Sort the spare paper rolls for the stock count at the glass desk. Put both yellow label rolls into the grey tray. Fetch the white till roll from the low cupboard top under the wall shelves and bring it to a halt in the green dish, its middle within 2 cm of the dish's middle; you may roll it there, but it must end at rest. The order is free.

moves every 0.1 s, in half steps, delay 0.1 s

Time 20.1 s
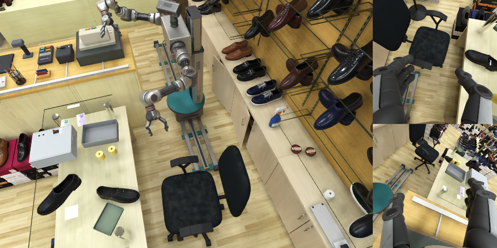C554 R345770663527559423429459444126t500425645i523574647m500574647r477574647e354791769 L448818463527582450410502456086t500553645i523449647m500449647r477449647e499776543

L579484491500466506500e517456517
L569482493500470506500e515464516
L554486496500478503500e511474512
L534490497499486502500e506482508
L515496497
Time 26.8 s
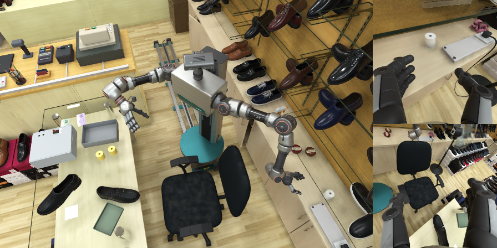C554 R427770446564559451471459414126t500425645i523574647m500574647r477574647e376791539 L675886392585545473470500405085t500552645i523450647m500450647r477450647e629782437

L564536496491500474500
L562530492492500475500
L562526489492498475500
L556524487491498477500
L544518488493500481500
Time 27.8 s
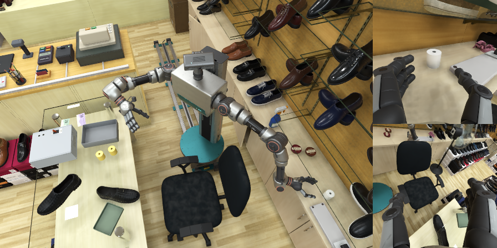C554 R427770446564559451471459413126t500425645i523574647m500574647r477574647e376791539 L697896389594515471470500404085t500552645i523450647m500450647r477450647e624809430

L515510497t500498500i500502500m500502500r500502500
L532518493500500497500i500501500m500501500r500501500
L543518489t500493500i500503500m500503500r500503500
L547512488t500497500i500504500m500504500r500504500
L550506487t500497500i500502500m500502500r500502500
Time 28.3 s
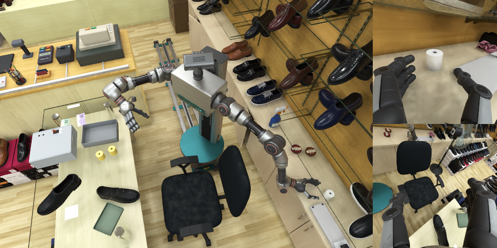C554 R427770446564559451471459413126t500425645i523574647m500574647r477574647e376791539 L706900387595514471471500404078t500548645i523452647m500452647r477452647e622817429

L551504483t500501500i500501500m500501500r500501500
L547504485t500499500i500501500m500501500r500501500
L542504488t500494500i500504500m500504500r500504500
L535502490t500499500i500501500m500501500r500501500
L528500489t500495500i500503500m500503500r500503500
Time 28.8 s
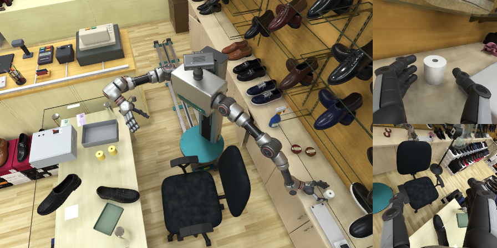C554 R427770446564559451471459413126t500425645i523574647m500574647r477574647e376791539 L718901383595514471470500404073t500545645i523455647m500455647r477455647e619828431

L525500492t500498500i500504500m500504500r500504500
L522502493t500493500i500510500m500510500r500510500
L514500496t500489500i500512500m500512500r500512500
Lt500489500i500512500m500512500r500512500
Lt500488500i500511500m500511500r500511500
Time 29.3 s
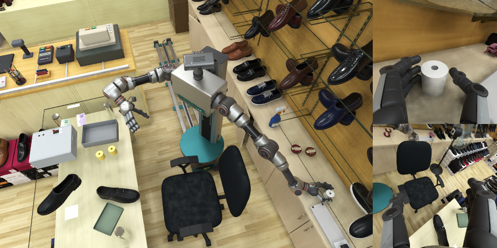C554 R427770446564559451471459413126t500425645i523574647m500574647r477574647e376791539 L723901382595514471470500404051t500536645i523467647m500467647r477467647e618835433

Lt500497499i500502499m500502499r500502499
Lt500493498i500502499m500503499r500503499
Lt500488497i500503499m500505499r500506499
Lt500487497i500504499m500506499r500507499
Lt500487497i500505499m500509498r500509498
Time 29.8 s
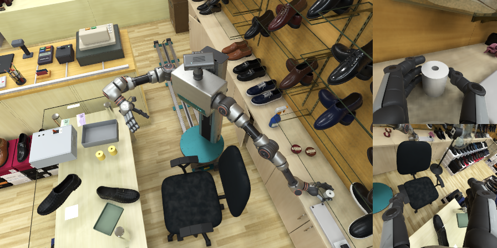C554 R427770446564559451471459413126t500425645i523574647m500574647r477574647e376791539 L723901382595514471470500404045t500532645i523474646m500469647r477468647e618835433

Lm500510498r500510498
Li500503500
L497500500r500510498
L487496502
L475492508
L463492513
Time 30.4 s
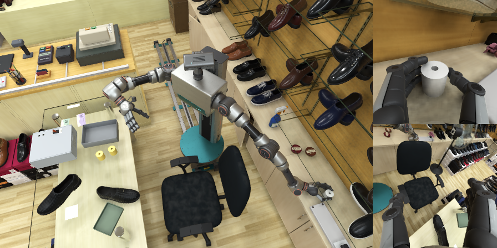C554 R427770446564559451471459413126t500425645i523574647m500574647r477574647e376791539 L721900382595514471470500405045t500532644i523478645m500469647r477469647e619829432

L452496517
L439498519
L431498520
L424498522499500502500
L418498522500498506500
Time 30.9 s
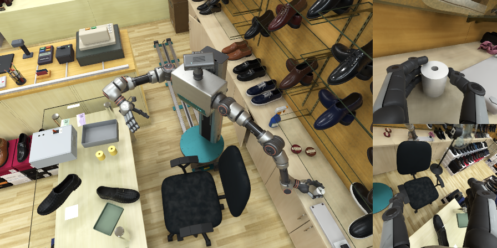C554 R427770446564559451472459413126t500425645i523574647m500574647r477574647e376791539 L705899387594515470470500405045t500532644i523478645m500469647r477469647e622814429

L409494520504496511500
L405486513504494517500
L408472500506496521500
L415456486507500522500
L435438468506506524500e521414531
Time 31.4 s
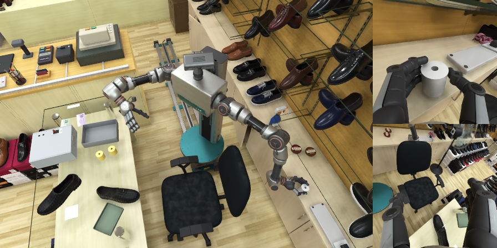C554 R427770446564559451472459413126t500425645i523574647m500574647r477574647e376791539 L679895390592530474473500404045t500532644i523478645m500469647r477469647e626796432

L455424454506510524500e523414541
L472416447509512521500
L483414446509514518500
L491412445505514515500
L496408446504516514500
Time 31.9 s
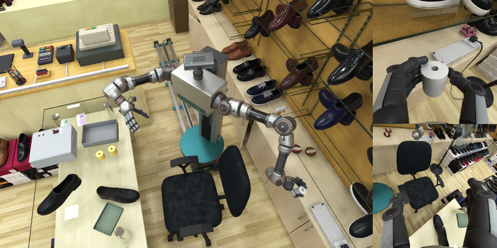C554 R427770446564559451471459413126t500425645i523574647m500574647r477574647e376791539 L669874378581548468463500407045t500532644i523478645m500469647r477469647e630774443

L497406451505518512500
L498406453504518511500
L497404458503518508500
L494404461505518507500e500456540
L492404467503518505500
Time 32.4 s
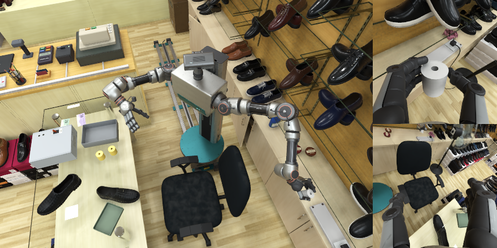C554 R427770446564559451471459413126t500425645i523574647m500574647r477574647e376790540 L667848365570558458448500414045t500532644i523478645m500469647r477469647e630759453

L486404473500520506500
L483412480502518504500
L483424486502514501500
L488444490502512501500
L492464494500508503500
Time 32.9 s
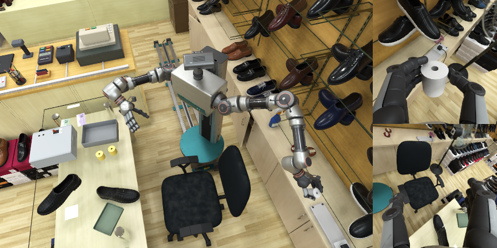C554 R427770446564559451471459413126t500425645i523574647m500574647r477574647e376790540 L663824358561561449436500423045t500532644i523478645m500469647r477469647e629750462

L497482497499504502500
hold
hold
hold
B500500498
B500500492
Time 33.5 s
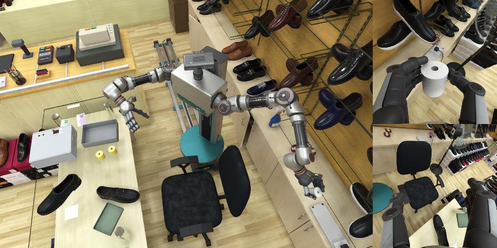C554 R427770446564559451471459413126t500425645i523574647m500574647r477574647e376790540 L662821358559561447434500425045t500532644i523478645m500469647r477469647e629749463

B500500484
B500500475
B500500466
B500500459
B500500452
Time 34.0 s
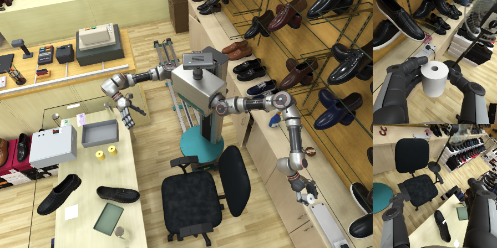C554 R418770455560559445464459416126t500425645i523574647m500574647r477574647e375790555 L644821345554561442427500432045t500532644i523478645m500469647r477469647e619749452

B500500445
B500500439
B500500434
B500500429
B500500426
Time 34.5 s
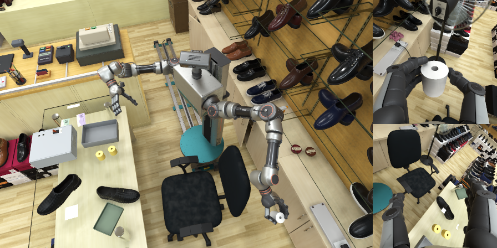C554 R399770481545559433445459427126t500425645i523574647m500574647r477574647e381791590 L593821322539561431413500450045t500532644i523478645m500469647r477469647e592749431

B500500423
B500500421
B500500420
B500500420
B500500421
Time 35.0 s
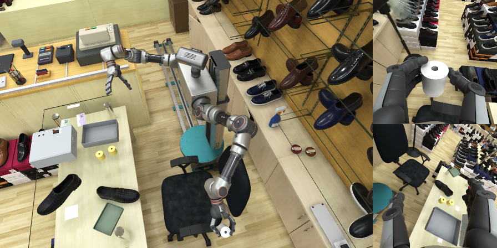C554 R383770521523558422426459447126t500425645i523574647m500574647r477574647e399791630 L521821310517561423402500479045t500532644i523478645m500469647r477469647e553749414

B500500424
B500500427
B500500430
B500500434
B500500439
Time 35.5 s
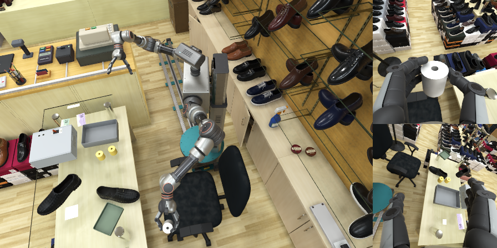C554 R380770561500558419414459470126t500425645i523574647m500574647r477574647e426791660 L453821320494561421400500507045t500532644i523478645m500469647r477469647e513749410

B500500445
B500500452
B500500460
B500500468
B500500476
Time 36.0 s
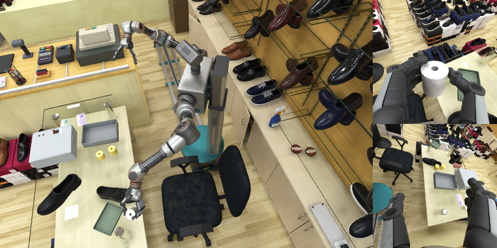C554 R385770587485558420410459487126t500425645i523574647m500574647r477574647e447791675 L410821336479561424403500526045t500532644i523478645m500469647r477469647e489749413

B500500484
B500500492
hold
L500500500
hold
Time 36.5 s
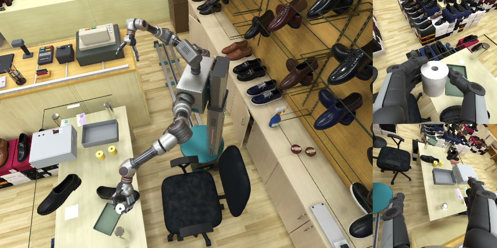C554 R387770592481559421409459491126t500425645i523574647m500574647r477574647e451790677 L402821341476561425405500530045t500532644i523478645m500469647r477469647e485749414

hold
L483514501496500502500
L465530504493500502500
L446546504490500502500
L435556505486500504500
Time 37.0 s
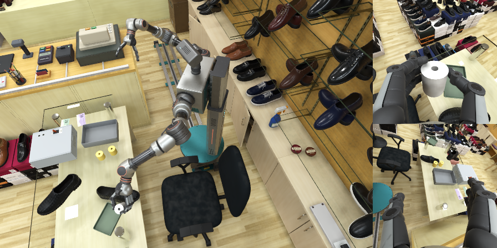C554 R387770592481559421409459491126t500425645i523574647m500574647r477574647e451790677 L396825342475558423405500530045t500532644i523478645m500469647r477469647e477753412

L430562506485500505500
L424564506485500505500
L424564506483500504500
L430566506483500504500
L442562503486500504500
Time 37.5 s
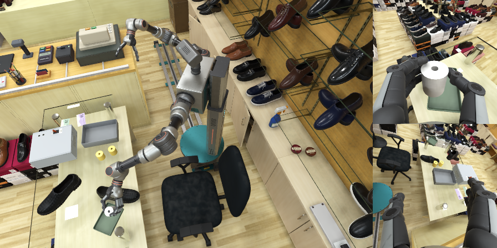C554 R386770592481559421409459491126t500425645i523574647m500574647r477574647e451790677 L376843343473546415405500530045t500532644i523478645m500469647r477469647e459773407

L456556499489500504500
L473556495492500503500
L485556493495500503500
L492546491496500502500
L497536495497500500500
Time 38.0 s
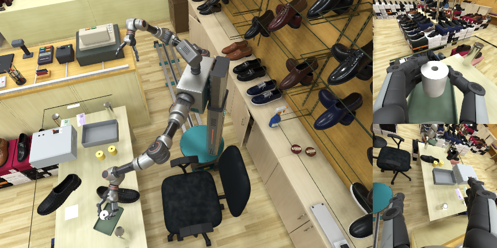C554 R386770592481559421409459491126t500425645i523574647m500574647r477574647e451790677 L367859342472539412405500530045t500532644i523478645m500469647r477469647e451790406

L500526497
L500518500
L500514500
L500514500t500492499m500507499r500508499
L500510500t500497500m500503500r500503500
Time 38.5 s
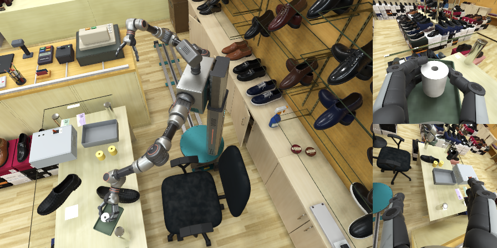C554 R387770592481559421409459491126t500425645i523574647m500574647r477574647e451790677 L367865341472538412405500530045t500532644i523478645m500469647r477469647e450795406

Lt500501500i500499500m500499500r500499500
Lt500501500i500498500m500499500r500499500
Lt500501500i500497500m500498500r500498500
Lt500502500i500497500m500498500r500498500
Lt500506500i500492501m500494500r500494500
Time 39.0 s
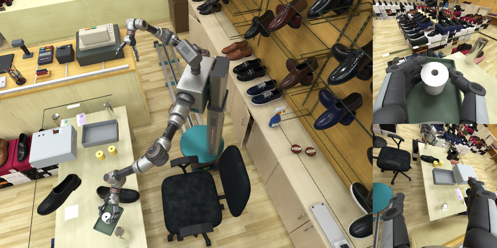C554 R387770592481559421409459491126t500425645i523574647m500574647r477574647e451790677 L367866341472538412405500530049t500534645i523476645m500467647r477466647e450795406

Lt500508500i500487501m500493500r500493500
Lt500506500i500488501m500495500r500496500
hold
Li500496500
hold
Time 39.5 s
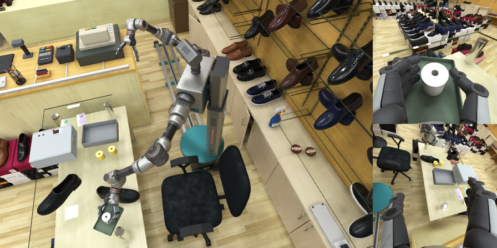C554 R387770592481559421409459491126t500425645i523574647m500574647r477574647e451790677 L367866341472538412405500530062t500541645i523462647m500461647r477461647e450795406

hold
hold
L502480507t500502500i500498500m500498500r500498500
L504458514t500503500i500497500m500497500r500497500
L507442516504500498500t500505500i500495500m500495500r500495500
L507432522510500498500
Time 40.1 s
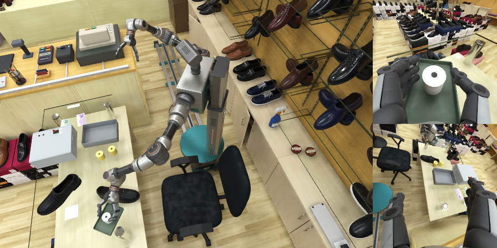C554 R386770592481559421409459491126t500425645i523574647m500574647r477574647e451790677 L368858343472539412405500530067t500543645i523458647m500458647r477458647e452788406

L501426535515502495500
L496426551521504491500t500501500m500499500
L486452572522510490500
L474482589519516487500e513486500
L468498596517518486500e501506498
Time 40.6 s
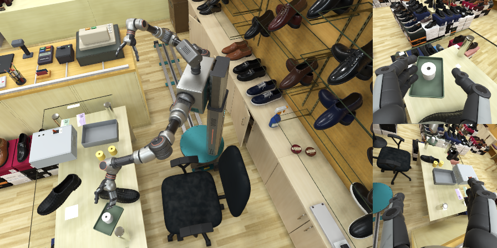C554 R387770592481558421409459491126t500425645i523574647m500574647r477574647e451790677 L365843361470555422407502537072t500545645i523456646m500456647r477456647e458776407

L465504596518518489500
L467504598518518489500
L467504598516518487500
L468504596516518487500
L468504596518518489500
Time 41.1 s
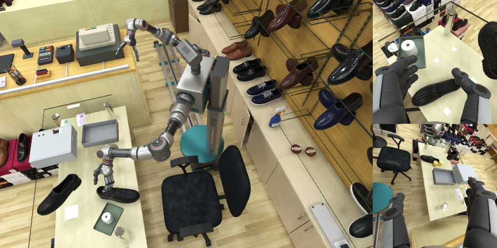C554 R387770592481559421409459491126t500425645i523574647m500574647r477574647e451790677 L356844388466570437415506553072t500545645i523456646m500456647r477456647e454782406

L465504596516516490500
L465504596515516489500
L466504595516518487500
L466504595518518489500
L468504596516518490500e443592533
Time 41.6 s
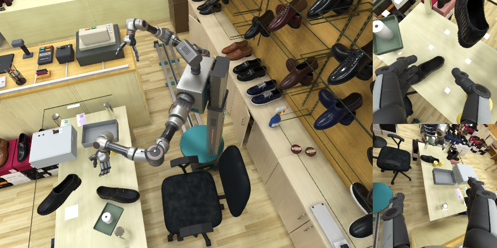C554 R387770592481559421409459491126t500425645i523574647m500574647r477574647e451790677 L347845416466583456426505567072t500545645i523456646m500456647r477456647e443805409

L467504598515518489500e438576542
L465504596515518489500e436560548
L466504595515516489500
L470502588513514490500
L475502576512514492500
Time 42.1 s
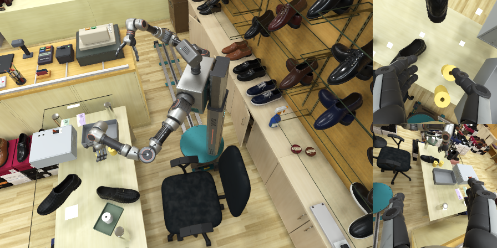C554 R386770592481559421409459491126t500425645i523574647m500574647r477574647e451790677 L338846442469591473438502579072t500545645i523456646m500456647r477456647e426820422

L482502555511510493500
L487502536507506495500
L493502518
hold
hold
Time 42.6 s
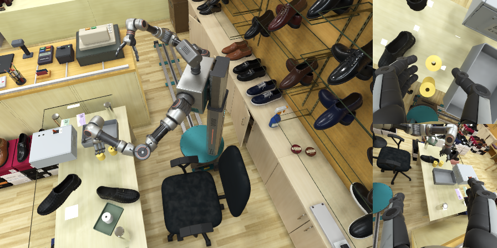C554 R387770592481559421409459491126t500425645i523574647m500574647r477574647e451790677 L335847451471594480443500582072t500545645i523456646m500456647r477456647e421823428

hold
hold
L498520496502502501500
L498542493
L497554492
L495558490
